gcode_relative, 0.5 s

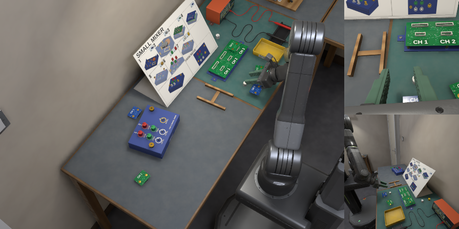R 363 -339 102, 78 10 -62, 11 -99 -2, 36. Base. Camera -75 752 1652, 34 -41 -85, -83 -56 -6

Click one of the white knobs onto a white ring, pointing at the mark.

G91 G1 X12.7 Y-19.3 Z-48.8 A-1.1 B0.1 C-2.5 S35.7
